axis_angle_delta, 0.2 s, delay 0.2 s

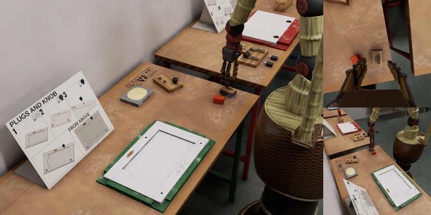R 446 -212 90, -1 0 -100, -14 -99 0, 70. Base. Camera -229 1390 1189, 45 -67 -60, -83 -55 -1

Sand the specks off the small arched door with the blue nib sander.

position: 0.1 -0.2 -3.9; rotation: 0.47 0.88 -0.05 0.2; gripper: 6.5
